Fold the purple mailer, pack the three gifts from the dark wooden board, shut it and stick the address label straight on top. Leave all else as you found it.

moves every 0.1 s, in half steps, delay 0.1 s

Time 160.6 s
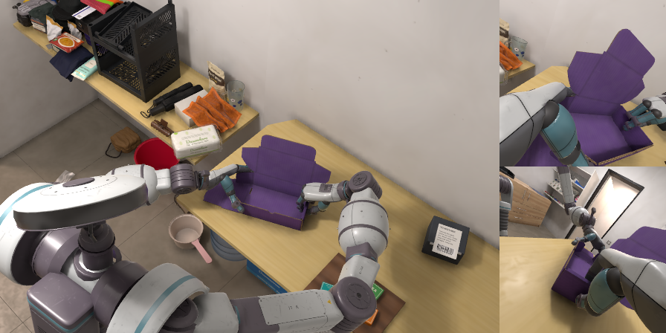C550 R561883525477596513409474532000t521543652i525569653m509556577e574822408 L513883541579551466463494407119t521524645i529357645m505361648e349862512

Lt501493503i501505503m500502501
Lt501492503i501506503m500503501
Lt501492503i501507503
Lt501491503m500503501
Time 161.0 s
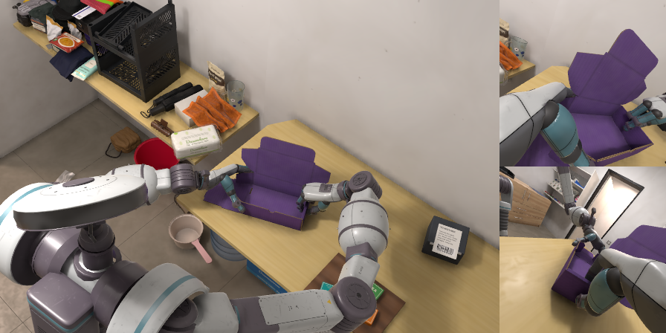C550 R561883525477596512409474532000t521543652i525569653m509556577e574822408 L513883541579551466464494407119t521521647i529360647m505364650e349862512

L506502496t501491503i500507503
Lt502491503m500503502
Lt502491503i500506503m500504502
R496512500 Lt501493502i501504502m500503501
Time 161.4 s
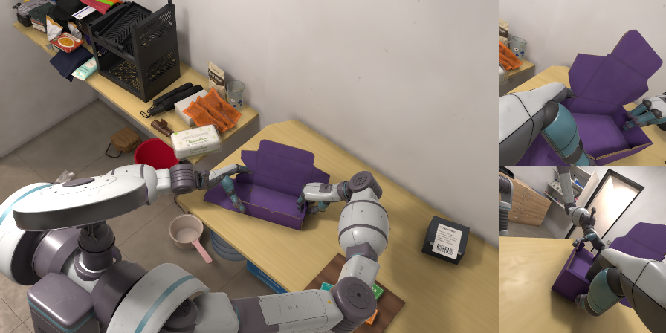C550 R561883525477597512409474532000t521543652i525569653m509556577e574822408 L513883541579551465463494407119t521518648i529362648m505365651e349862512

R496518500 Lt500498500i500501500m500501499
R496524500 Lt500501499i500500499m500499499
R496530500 Lt500502499m500499499
R496538500
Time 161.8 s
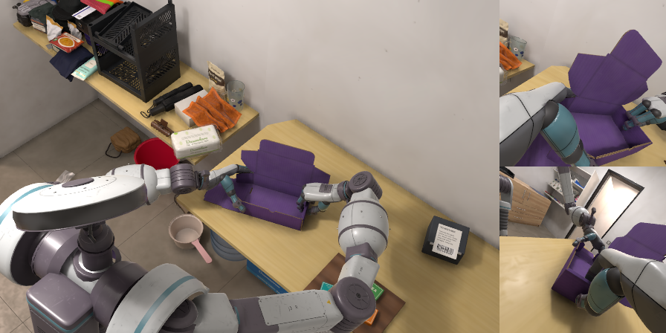C550 R561883525477596513409474532000t521543652i525569653m509557577e574822408 L513883541579551465463494407119t521518648i529361647m505364650e349862512

R496544500
R496548500 Lm500501500
Li501502501
R498548498 Li501502502
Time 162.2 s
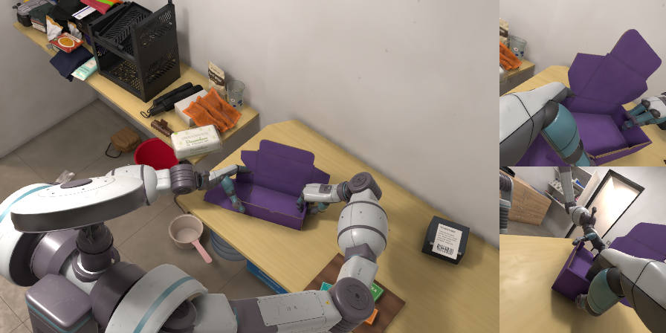C550 R561884525477596514409474532000t522543653i525569653m509557576e573823408 L513883541579551465463494407119t521519647i529360647m505363649e349862512

Lm500502500
Li501503502
hold
Li500505502
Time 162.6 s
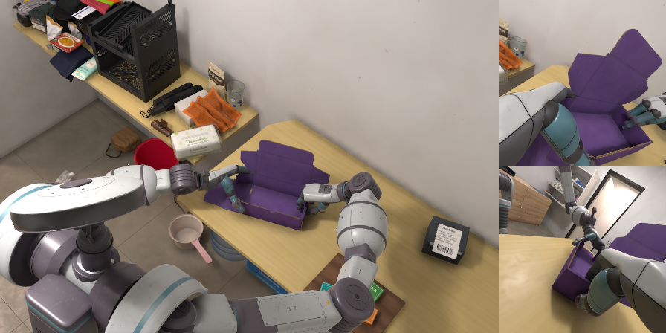C550 R561884525477596514409474531000t522543653i525568653m509557576e573823408 L513883541579551465463494407119t521519647i529360647m505363649e349862512

L504500502502500502500t498501499i500503501m500500499
L486498509504498506500t500503498i500501500m500498498
L469494514508496510500t499503497i500500499
L457492518511494512500t500502499m500498499
L455494522511494512500i500499499e462480504
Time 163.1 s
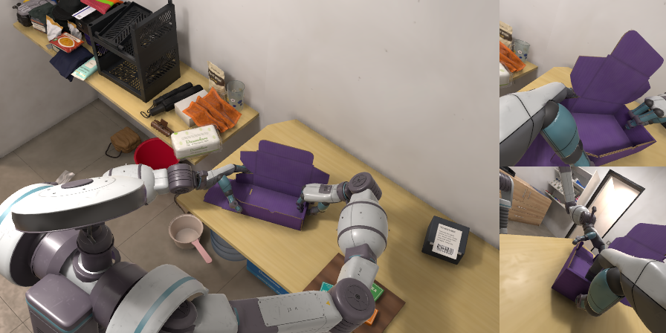C550 R561884525477596514409474531000t522543653i525569653m509557576e573823408 L509883542577555468465495407119t521522646i529361647m505362648e346862512

L457494522511494512500i500498499m500498500e464478506
L463496520509494512500t501502499m500497499e468482504
L479500513504496508500t501503499i500498499m500497499e482490501
Lt501504499m500497499
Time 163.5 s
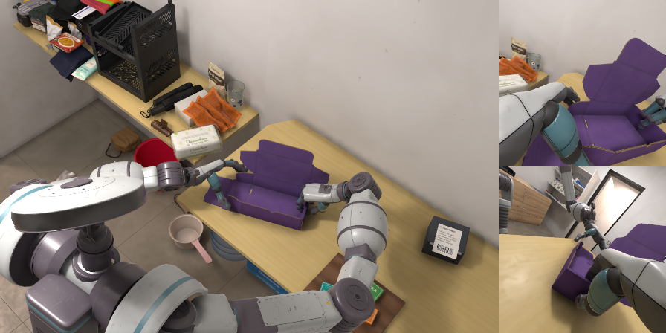C550 R561884525477596514409474531000t522543653i525569653m509557576e573823408 L499882545574563476470499405119t520523645i529359646m505360647e339858512

hold
hold
hold
hold
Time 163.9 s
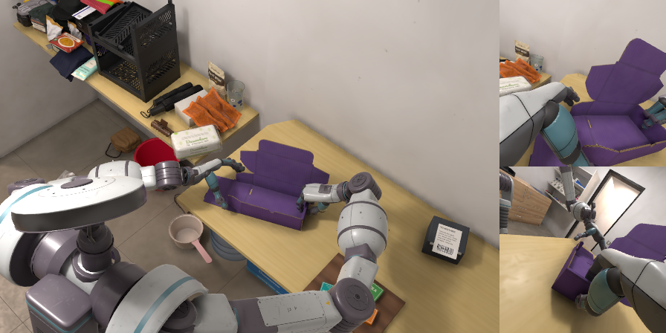C550 R561884525478596514409474531000t522543653i525569653m509557576e573823408 L498881545573564477470500405119t521527645i529358645m505357646e338858512

L506504508
L508506510
L508506510
hold
hold
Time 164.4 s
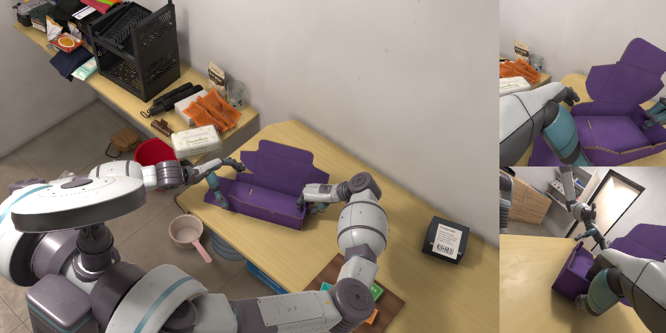C550 R561884525478596514409474531000t522543653i525569653m509557576e573823408 L499882546573564477470500405119t521527645i529358645m505357646e339858512

L504504504
Lt500499501i501499500m500500501
L506504504500500502500t500495503i501503503m500504503
L508504504502500504500t500492505i500506505m500507505
L508504504502500504500t500489506i500510506m500510506
L508504504500500506500i500511506m500511505
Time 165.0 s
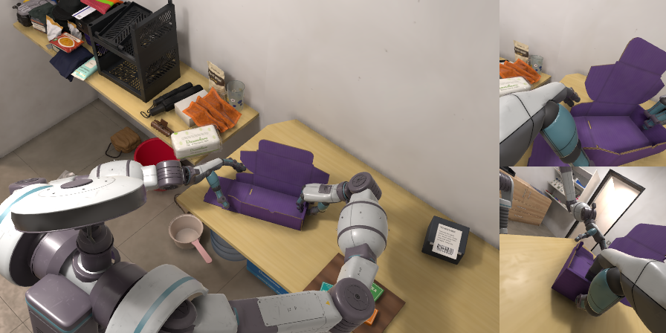C550 R561884525478596514409474531000t522543653i525569653m509557576e573823408 L499882546573565477470500405119t521523647i530360648m505360649e339858512

L508504504500500504500t500491504i500511505m500512504
Lt500491503i500512503m500512502
L506506504500500502500t500489502i500502501m500510501
L506504504500500504500t501491501i500497499m500510500
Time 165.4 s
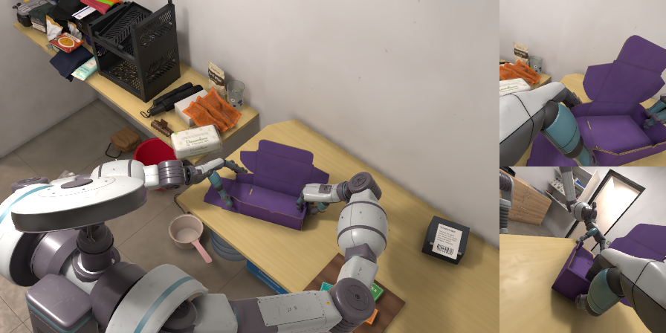C550 R561884525478596514409474531000t522543653i525569653m509557576e573823408 L499882546571567478470500405118t521512652i530373654m505374655e340858513

L508504504500500506500t500494500m500510500
L508504502500500506500t500494500m500499500
L508504502500500506500t500498501i500502501m500499500
L508504502t501489502i500508503m500501500
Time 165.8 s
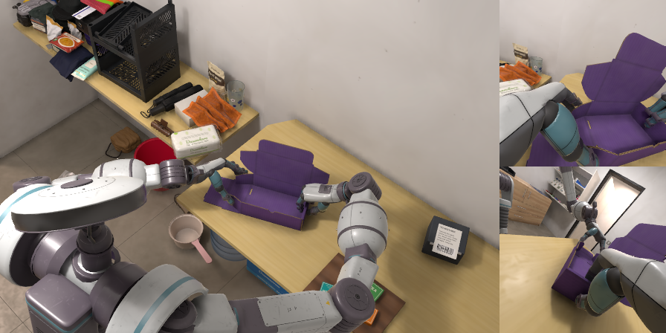C550 R561884525478596514409474531000t522543653i525569653m509557576e573823408 L500882546569569478470500405105t521503653i530371654m506383655e342857514

L510504504500500504500t501482502i500514504m500509500
L512504503t501478501i500515504m500510500
L514504503t501483500i500512503
L514506501t501488499i500511501m500505500
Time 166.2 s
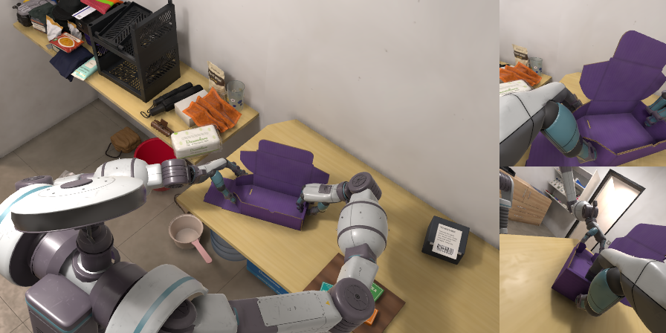C550 R561884525478596514409474531000t522543653i525569653m509557576e573823408 L501881546567571479470500405083t521488655i530382657m506388655e343857515

L512506501t501494498i500509499m500504499
Lt500498498i500504498m500504499
L506506502i500504498m500506500
Lt500502499i500502498m500506500
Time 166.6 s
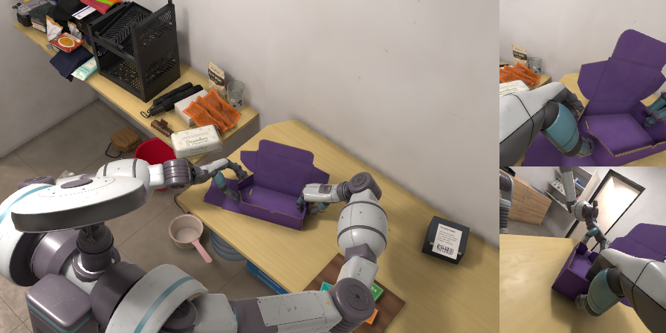C550 R561884525478596514409474531000t522543653i525569653m509557576e573823408 L502881545567571479470500404066t522478654i529390657m506393654e345858515

Li501503499m500506500
Lt501500500i501504499m500505500
Lt501498500i501505500m500504500
Li500506500m500503500
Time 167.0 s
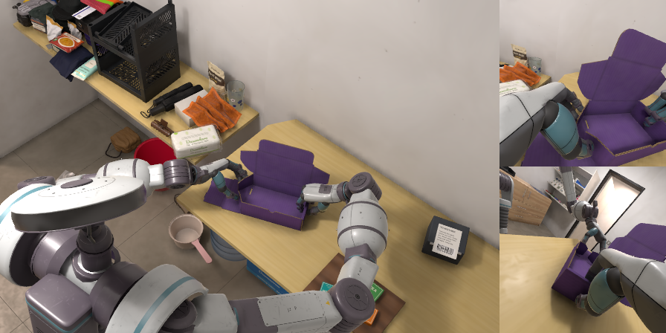C550 R561884525477596514409474531000t522543653i525569653m509557576e573823408 L502881545567571479470500404064t521480653i530391655m506400654e345858515

Lt500497500i500506500m500503500
hold
Lt500497500i500505500m500502500
Lt501496500i500505500m500502500
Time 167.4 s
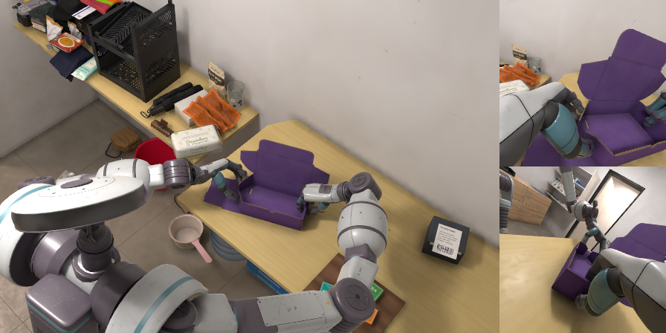C550 R561884525477596514409474531000t522543653i525569653m509557576e573823408 L502881545567571479470500404059t521479653i530394654m506404654e345858515

Li500505500
Li500505500m500502500
Lt501497500i500505500m500502500
Lt500497500
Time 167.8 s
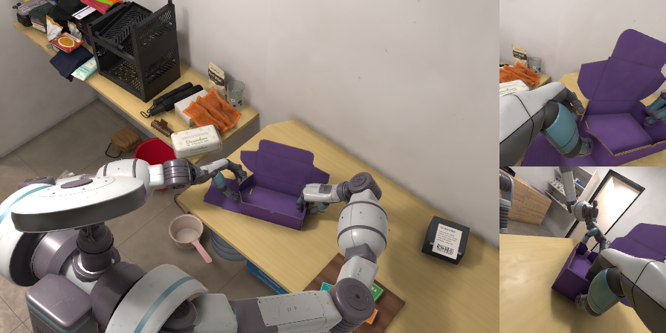C550 R561884525477596514409474531000t522543653i525569653m509557576e573823408 L502881545567571479470500404055t521477653i529396654m506406654e345858515

Lt500496500i500505500m500502500
Lt500497500
Lt501498500
Lt501499500m500501500
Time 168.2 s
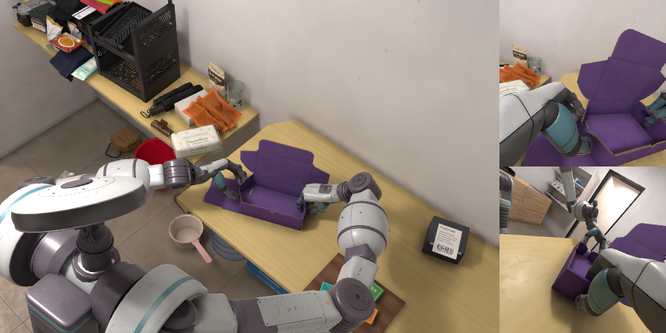C550 R561884525478596514409474531000t522543653i525569653m509557576e573823408 L502881545567571479470500404051t521474653i529398655m506408654e345858515

Lt501500500i501502500
L508506502500500500500
L512506497t500501500
L520504493t500506500m500493500
L528504493
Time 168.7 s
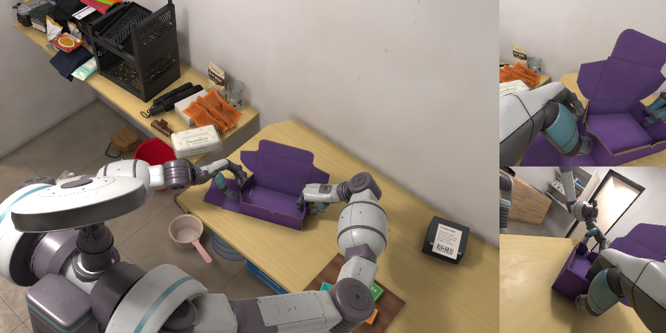C550 R561884525478596514409474531000t522543653i525569653m509557576e573823408 L503882545568571479471500404050t521474653i530399655m506409654e345859514

L534506492
L536506494e530508503
L538506492e530508503
L538504492
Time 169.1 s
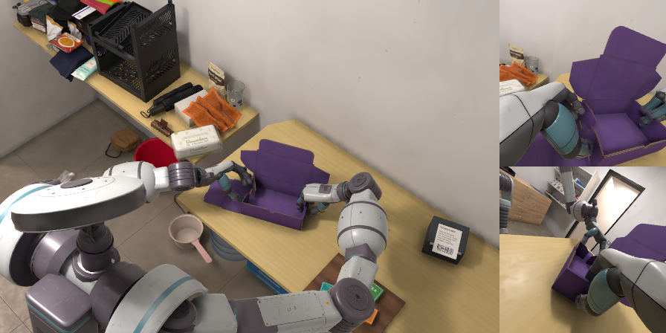C550 R561884525478596514409474531000t522543653i525569653m509557576e573823408 L507881543568571479471500404058t520479653i530400655m506402654e350861514

L536506492
L536504496
L534506496
L528506497
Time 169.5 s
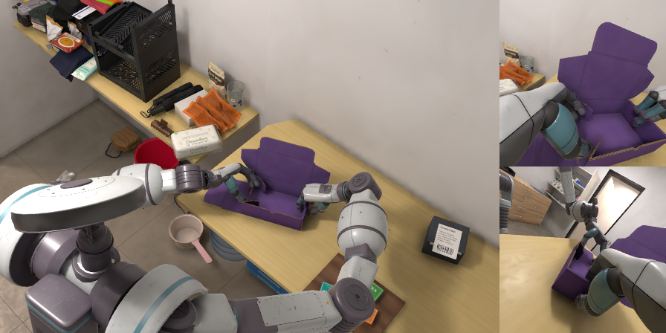C550 R561884525477596514409474531000t522543653i525569653m509557576e573823408 L514881541568571479470500404057t520480653i530401655m506403654e356863514

L522506499
hold
L510506504
hold
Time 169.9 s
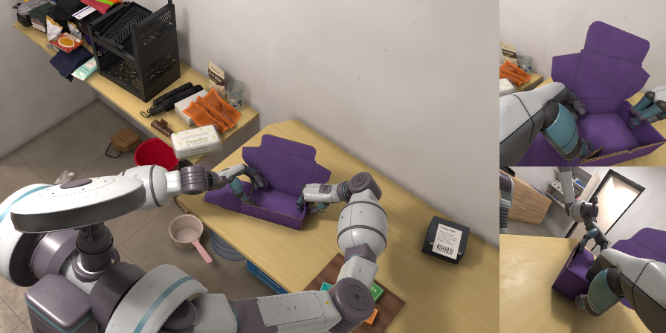C550 R561884525477596514409474531000t522543653i525569653m509557576e573823408 L517881540568571480471500404056t520480653i530401655m505405654e360864513

hold
L508506506t501502500i500499500m500497501
L510506508t501505500i500497500m500494501
L512508507t501508500i500495500m500492501
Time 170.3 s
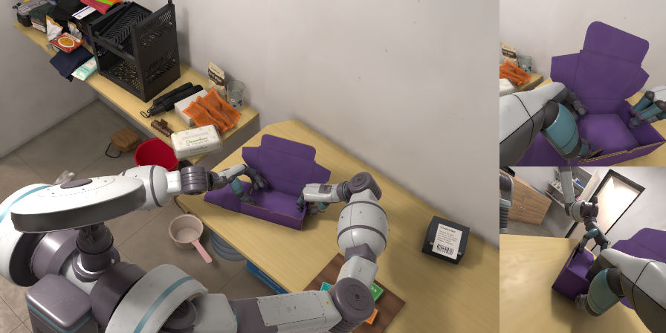C550 R561884525477596514409474531000t522543653i525569653m509557576e573823408 L517881540568571480471500404056t520480653i530401655m505404654e360864513

Lt501509500i500495500m501491500
Lt501508500m501491500
L506506506t501508500m501491500
L500506508t502508500m501490500
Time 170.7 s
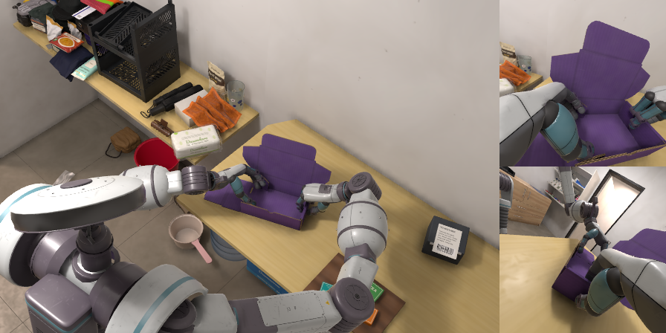C550 R561884525477596514409474532000t522543653i525569653m509557576e573823408 L517881540568570479471500404065t520484653i530396655m505401654e360865513

L494506510t501509500m501489500
L485506513t501510500m500488500
L475506515m500488500
L467506518t499509499e460482508
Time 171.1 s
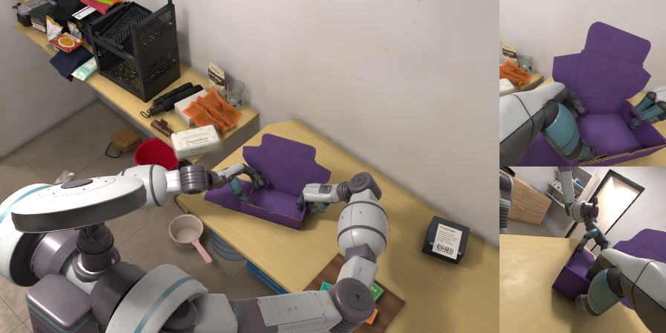C550 R561884525477596514409474531000t522543653i525569653m509557576e573823408 L516881541568571479471500404069t523486654i530396655m506398654e358864513

L463504518t498508499e454480508
L463506516m499500500e456480506
L467506516t499491500i500505500m500503500
L467502518502506502500t500479500i500511500m500507500
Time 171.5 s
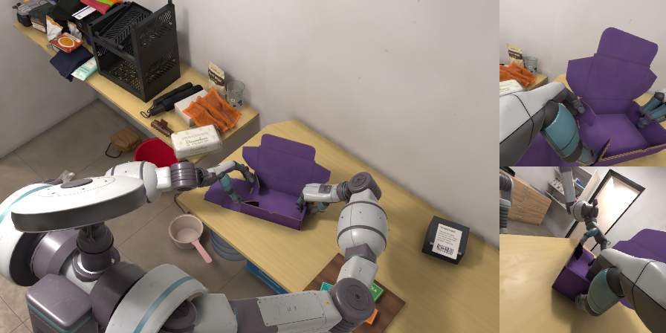C550 R561884525477596514409474531000t522543653i525569653m509557576e573823408 L507881543568571479471500404082t522494653i530396655m506388654e350860515

L459498520504514506500t501471498i500515499m500509499
R498546498 L461494520506522510500t500503500i500495500m500504500
R498542498 L471488519509528512500
R498540498 L483486517511532512500
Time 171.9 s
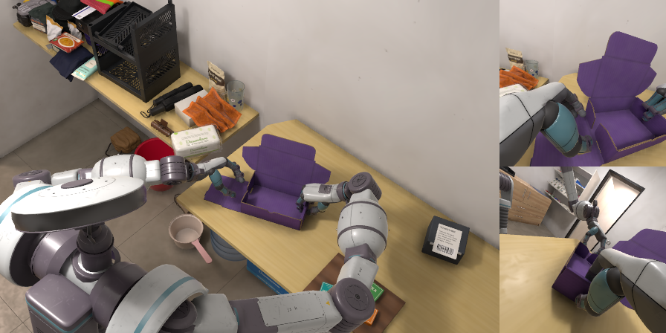C550 R561884525477596514409474531000t522543653i525569653m509557576e573823408 L498880546563574476462502407050t522472652i530407654m506397654e341852518

R498536498 L489486515511534512500
R496534498 L488486511511532512500
R496530500 L488486511511532514500
L488488511511532514500
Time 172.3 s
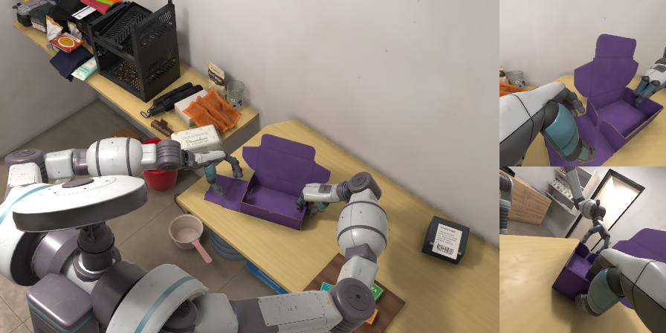C550 R561884525477596514409474532000t522543653i525569653m509557576e573823408 L494877548551581470442506419073t521488653i530395655m506396654e337838527

L490486510511532512500
L488486511511532512500e505450528
L488486511511532512500e509454526
L488488509511532512500
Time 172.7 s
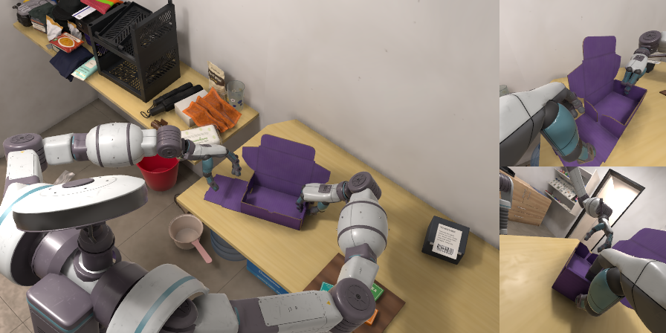C550 R561884525477596514409474532000t522543653i525569653m509557576e573823408 L490873549536587467425506435073t521489653i530395655m506396654e338828533

L490490508511532514500
L490490508511532514500
L490488508511532514500
L490490506509526512500
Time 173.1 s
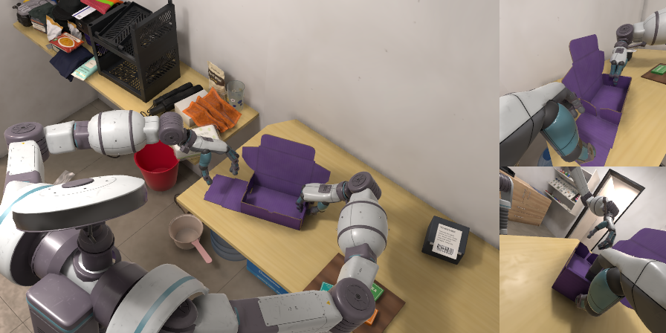C550 R561884526477596514409474532000t522543653i525569653m509557576e573823408 L487870550521592468411504454073t521489653i530395655m506396654e340821537

L492494506506520508500
L496500504504514506500
hold
hold
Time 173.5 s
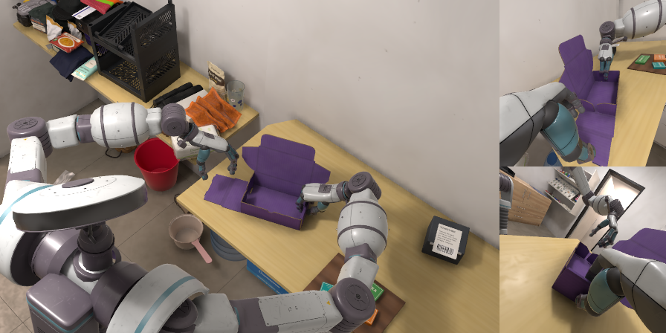C550 R561884526477596514409474532000t522543653i525569653m509557576e573823408 L484868551510595471405501469073t521489653i530395655m506396654e343818539

hold
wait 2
L500506502
L500508502
hold
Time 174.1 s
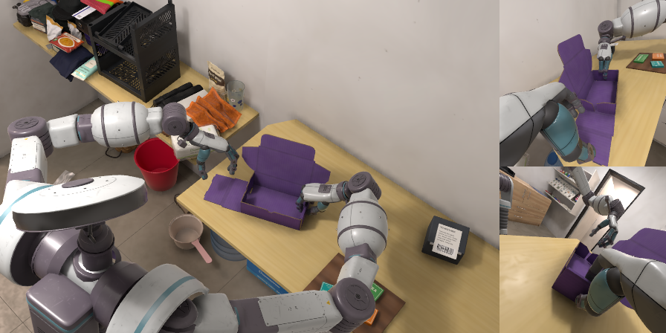C550 R561884526477596514409474532000t522543653i525569653m509557576e573823408 L484868551510595471405500470073t521489653i530395655m506396654e343818539

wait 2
L502504502t500501500i499499500m500501500
Lt500506501i498492501m500513497
Lt500515501i495488501m501536478
Lt500517500i493480499m502544455
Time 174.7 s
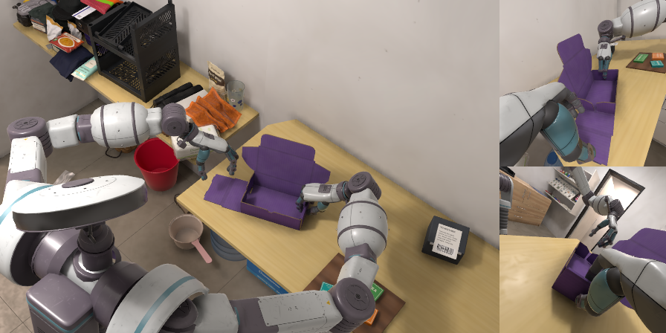C550 R561884526477596514409474532000t522543653i525569653m509557576e573823408 L484868551510595471405500470074t521490653i529393655m506398654e342818539

Lt501518498i494483497m502535451
Lt500512497m502516464
Lt500507498m501505484
Lt500503499m500502492
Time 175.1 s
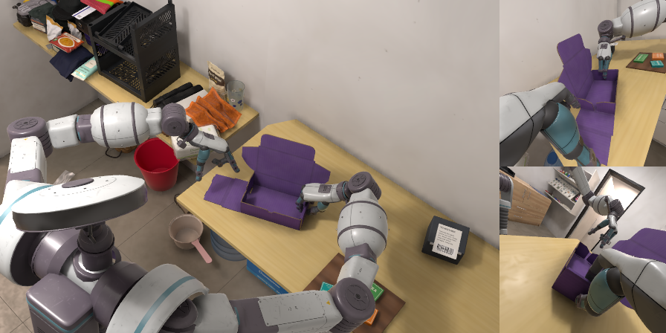C550 R561884526477596514409474532000t522543653i525569653m509557576e573823408 L484868551510595471405500470081t522511653i522374654m508444603e342818539

Lm500500494
Lm500500496
L504504504500502500500t500491502i499503500
L504508504502506498500t500487502i499507500
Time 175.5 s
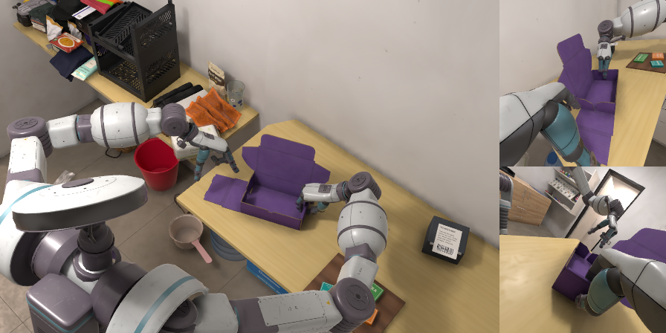C550 R561884526477596514409474532000t522543653i525569653m509557576e573823408 L484868551510595471405500470083t522514652i522376654m508446593e342818539

L502512502506510496500t500485502i500509500
L500518502508514496500t500487500i500507499
L500520502510518496500t500490500i500507499
L502520502510520494500t500491500i500508500
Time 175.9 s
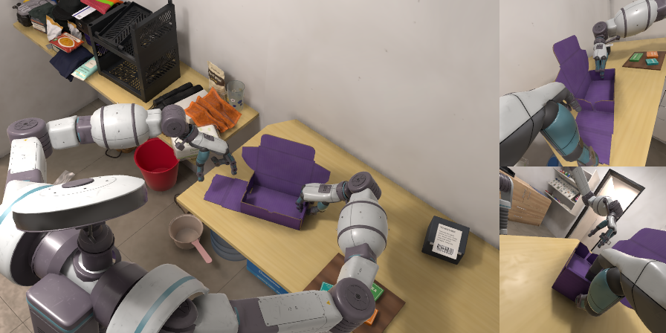C550 R561884526477596514409474532000t522543653i525569653m509557576e573823408 L484870551510596474403504476062t522498654i522386655m508446593e342819539

L504520502510520494500t500492497i500510496
L502522502510520494500t501490491i501511491
L502522502510518494500t501490487i501508491
L500520504512518493500t500497494i501504492
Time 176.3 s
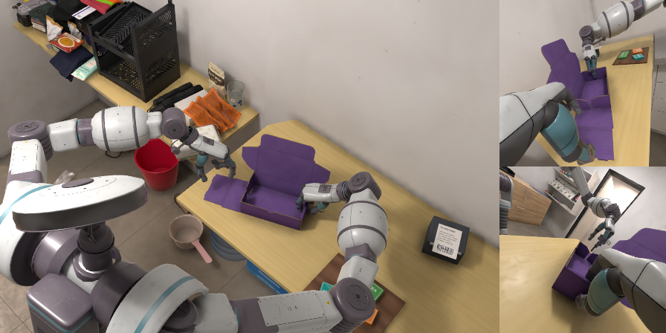C550 R561884526477596514409474532000t522543653i525569653m509557576e573823408 L484874551511597480401509491044t522486651i522399651m508446593e342822538

L502518502512520493500i500502494
L502520502510520494500t500499497i500500498
L502522502510520494500t501495492i501503494e502504500
L500522502510518496500t501498496i500500499
